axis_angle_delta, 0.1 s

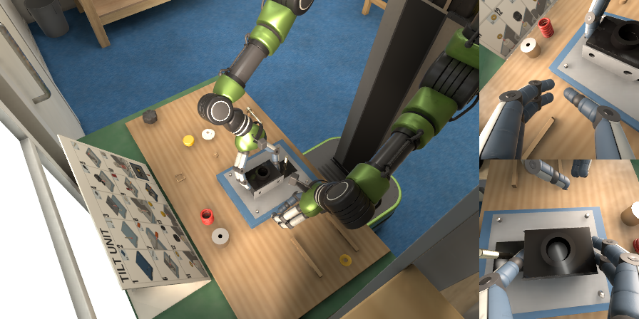R 507 58 70, 8 59 -80, 99 0 10, 87, tips 0 -52 145, 12 52 147, -12 51 146. L 534 188 86, 52 -37 -77, -80 -54 -28, 14, tips 0 16 145, 12 -15 147, -12 -15 147. Base. Camera 793 457 886, -27 -49 -83, -85 53 -4

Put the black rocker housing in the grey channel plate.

right position: 0.0 0.1 0.8; rotation: -0.01 0.98 -0.19 0.1; gripper: 9.2; thumb: 0.0 -0.3 0.0; index: 0.0 0.3 0.0; middle: 0.0 0.3 0.0
left position: 0.0 0.0 0.0; gripper: 1.3; thumb: 0.0 0.0 0.0; index: 0.0 0.0 0.0; middle: 0.0 0.0 0.0
base: 0.0 0.0 0.0
